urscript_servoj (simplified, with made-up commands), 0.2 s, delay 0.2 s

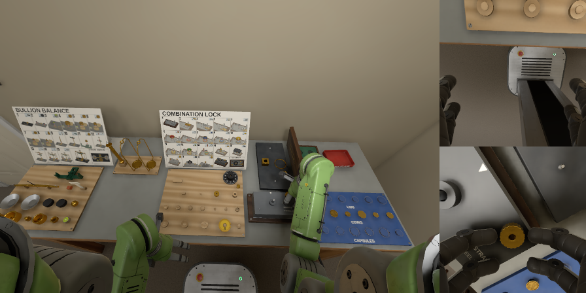R joints 17 -7 17 103 119 149 134, 407 -295 71, 0 0 -100, 85 -53 0, 30, tips 18 -23 130, 18 23 131, -18 23 130, -18 -23 130. L joints -6 -59 30 137 126 140 -138, 188 187 121, 0 0 -100, 0 -100 0, 126, tips 18 74 147, 18 -74 147, -18 -74 147, -18 74 147. Torso joints 804. Base. Camera 106 1 813, 61 2 -79, 2 -100 0
right: servoj([0.2901, -0.1147, 0.2920, 1.8032, 2.0725, 2.6060, 2.3451])
right: rq_move(193)
right: set_thumb([0.018, -0.023, 0.130])
right: set_index([0.018, 0.023, 0.131])
right: set_middle([-0.018, 0.023, 0.130])
right: set_ring([-0.018, -0.023, 0.130])
left: servoj([-0.0967, -1.0235, 0.5266, 2.3973, 2.1990, 2.4443, -2.4166])
left: rq_move(0)
left: set_thumb([0.018, 0.074, 0.147])
left: set_index([0.018, -0.074, 0.147])
left: set_middle([-0.018, -0.074, 0.147])
left: set_ring([-0.018, 0.074, 0.147])
set_torso([0.804])
set_base([0.000, 0.000, 0.0000])

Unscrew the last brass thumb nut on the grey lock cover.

right: servoj([0.2755, -0.0950, 0.2131, 1.8707, 2.0519, 2.6292, 2.8706])
right: rq_move(213)
right: set_thumb([0.018, -0.022, 0.130])
right: set_index([0.018, 0.017, 0.130])
right: set_middle([-0.018, 0.016, 0.130])
right: set_ring([-0.018, -0.015, 0.130])
set_base([0.000, 0.000, -0.0001])
